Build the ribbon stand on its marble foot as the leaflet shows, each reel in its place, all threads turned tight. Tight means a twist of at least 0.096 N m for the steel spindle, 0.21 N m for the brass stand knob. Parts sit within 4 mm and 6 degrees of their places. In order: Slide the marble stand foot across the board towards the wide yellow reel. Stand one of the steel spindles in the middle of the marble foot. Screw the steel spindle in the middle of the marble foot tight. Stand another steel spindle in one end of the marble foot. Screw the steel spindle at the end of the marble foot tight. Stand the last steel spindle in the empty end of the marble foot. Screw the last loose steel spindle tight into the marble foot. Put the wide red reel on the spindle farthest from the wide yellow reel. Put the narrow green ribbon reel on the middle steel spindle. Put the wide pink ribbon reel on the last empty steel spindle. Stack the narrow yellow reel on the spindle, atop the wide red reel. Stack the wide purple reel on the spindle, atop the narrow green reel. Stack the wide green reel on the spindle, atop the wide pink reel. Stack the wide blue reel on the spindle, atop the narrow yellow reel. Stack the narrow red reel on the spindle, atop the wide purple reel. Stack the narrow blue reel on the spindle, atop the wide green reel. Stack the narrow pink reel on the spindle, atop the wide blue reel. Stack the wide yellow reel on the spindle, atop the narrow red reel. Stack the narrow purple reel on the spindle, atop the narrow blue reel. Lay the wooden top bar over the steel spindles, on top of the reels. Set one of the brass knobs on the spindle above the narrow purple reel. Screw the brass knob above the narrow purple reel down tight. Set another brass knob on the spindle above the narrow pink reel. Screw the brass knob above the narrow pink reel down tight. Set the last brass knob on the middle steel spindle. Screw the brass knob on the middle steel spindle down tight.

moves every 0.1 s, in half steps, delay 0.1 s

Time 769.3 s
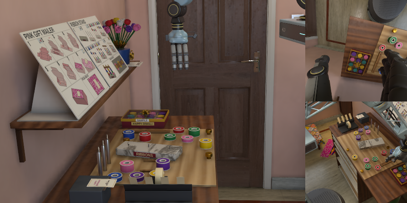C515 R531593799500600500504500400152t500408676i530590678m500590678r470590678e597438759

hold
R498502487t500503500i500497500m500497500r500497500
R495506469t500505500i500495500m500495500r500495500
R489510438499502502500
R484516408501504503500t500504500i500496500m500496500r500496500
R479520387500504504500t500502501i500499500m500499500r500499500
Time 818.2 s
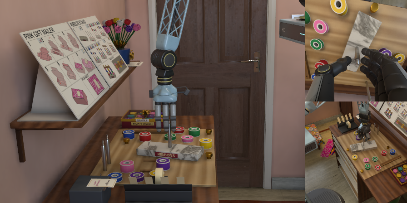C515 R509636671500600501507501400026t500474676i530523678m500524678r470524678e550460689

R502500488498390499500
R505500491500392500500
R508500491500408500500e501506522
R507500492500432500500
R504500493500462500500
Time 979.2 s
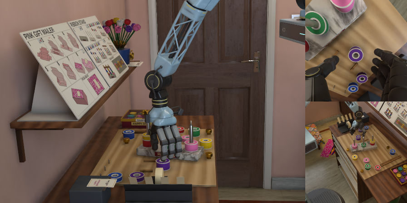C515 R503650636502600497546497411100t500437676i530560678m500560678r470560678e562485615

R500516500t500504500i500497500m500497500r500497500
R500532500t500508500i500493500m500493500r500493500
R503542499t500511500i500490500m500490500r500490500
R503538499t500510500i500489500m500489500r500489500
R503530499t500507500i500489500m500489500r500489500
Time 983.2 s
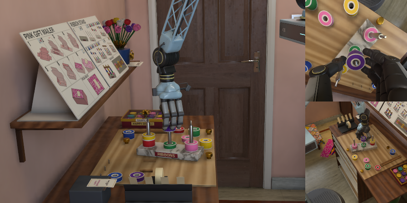C515 R512636671502600496528496404051t500460676i530527677m500535679r470527677e556467637

R500552500
R502534501t500505499
R500516500i500501500r500501500
Rm500492498
hold
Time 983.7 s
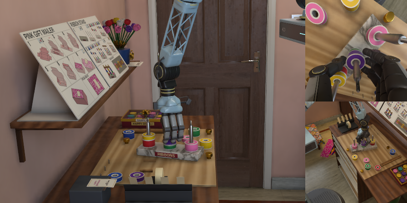C515 R512649671501600496528496404051t500460676i530527677m500535679r470527677e552477639

Rm500491498
Rt500504499m500493499
R502500501t500501500m500498500
R502502501t500499500m500501500
R500500500i500501500r500501500
R499494502t500499500m500501500
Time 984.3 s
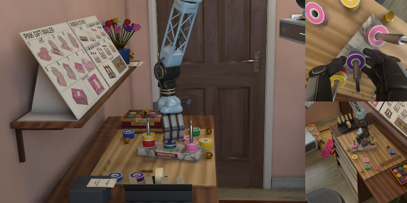C515 R512649671501600496528496404053t500460676i530528677m500536679r470528678e552477639

R500478500t500499500i500502500r500502500
R500460500t500497500i500504500m500503500r500504500
R500434500t500493500i500509500m500506499r500509500
R502416501t500491499i500515500m500508499r500515500
R507410511t500489500i500516501m500510500r500516501
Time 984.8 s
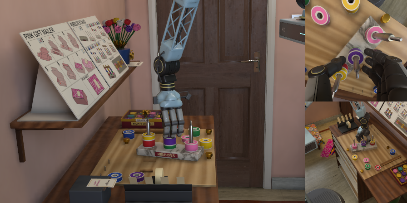C515 R512641671501600496528496404059t500457676i530532677m500539679r470532678e555470638

R516420528501496498500t500488500i500515500m500510500r500515500e525434512
R530448556501490498500t500488500i500513500m500511500r500513500e511444541
R543476582501486498500t500488500i500512500m500511500r500512500e496464563
R555494598501486498500t500491500i500510500m500509500r500510500e488474578
R557498602500484500500t500495500e486478589
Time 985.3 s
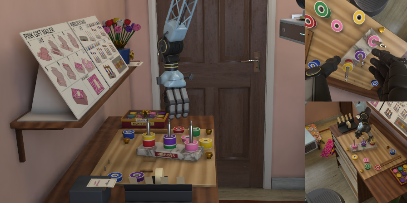C515 R518624682501600496534496406091t500440676i530554678m500555678r470554678e559454645

R559502603500484500500t500499500e487484596
R557510602501484498500t500501500e486492600
R554526600501484498500e483506606
R552544594500486500500
R548564585500488500500
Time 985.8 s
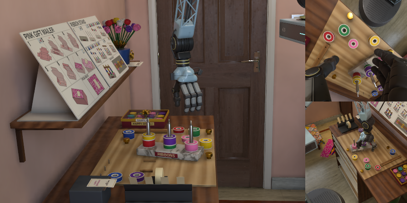C515 R533626708502600497547496412100t500437676i530560678m500560678r470560678e555451671

R541574577502488501500
R534578561502490501500
R527570545500494500500
R516556525500496500500
R506540510e498530547
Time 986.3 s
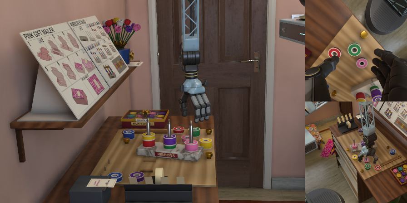C515 R543645727502600497556496417100t500437676i530560678m500560678r470560678e550464701

R502520501e500518528
Re501504510
hold
hold
R500516500t500502500i500498500m500499500r500498500
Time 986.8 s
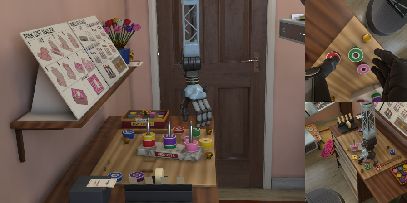C515 R543650728502600497556497418100t500437676i530560678m500560678r470560678e549468707

R502534501t500506500i500494500m500496500r500495500
R503542499t500509500i500491500m500492500r500491500
R501536498t500511500i500489500m500490500r500489500e499530534
R501530498i500489500m500489500r500489500e501524531
R498522499t500506500i500489500m500488500r500489500e501522526
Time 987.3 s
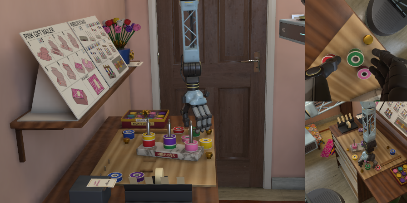C515 R544658728502600497556497417085t500445676i530552678m500553678r470552678e548474712

R500516500t500506500i500489500m500488500r500489500e502512517
R500508500t500508500i500488500m500488500r500488500e501506510
Rt500511500i500495500m500495500r500495500e501502505
Rt500512500i500495500m500495500r500495500e501500503
Rt500501500i500499500r500498500e501500503
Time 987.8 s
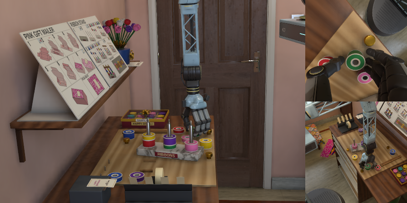C515 R544662728502600497556497417058t500455676i530536678m500537678r470537678e548478715

R500496500t500505499i500494499m500493499r500494499
R500482500t500510497i500492499m500491498r500492499
R500464496t500515496i500491498m500490498r500491498e501468470
R497446477i500494499e501452450
R494438455t500513497i500495499m500486497r500495499e501444429
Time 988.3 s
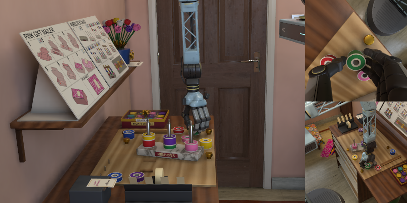C515 R544658728502600497556497418050t500462675i530528677m500536678r470528677e549474713

R490428432t500510498i500497500e503436403
R488424417t500507499i500499500m500487497r500499500e507434379
R484422410t500506500i500501501m500488498r500501501e513434369
R485426409t500504500i500502501m500489498r500502501e521440367
R486426407t500504500i500502501r500502501e528442366
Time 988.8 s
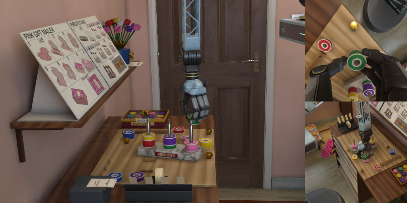C515 R541639710501600497556497417050t500463675i530524676m500537679r470524676e551457689

R486428407t500503499i500502500m500490498r500502500e537446367
R486430404t500502500i500502501m500491499r500503501e544452371
R487438403i500502501m500492499e548460375
R482454398e545474385
R482472395t500504499i500501500e539490396
